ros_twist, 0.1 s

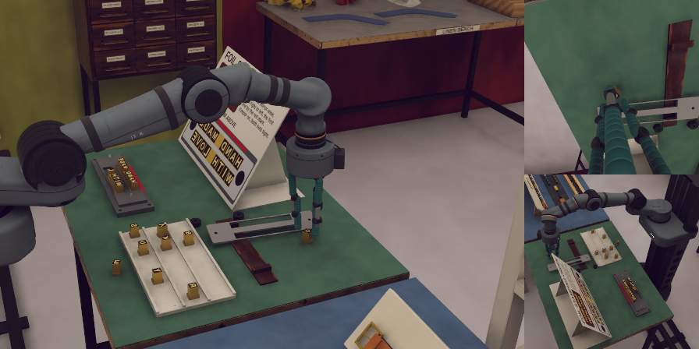R 728 -66 33, 5 -1 -100, -85 -52 -4, 36. Base. Camera 80 -1230 853, 37 81 -47, 91 -40 2

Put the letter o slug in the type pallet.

twist: {linear: {x: 0.003, y: -0.006, z: -0.045}, angular: {x: -0.03, y: -0.03, z: -0.03}}
gripper: {position: 0.029}
cmd_vel: {linear: {x: 0.000, y: 0.000}, angular: {z: 0.00}}
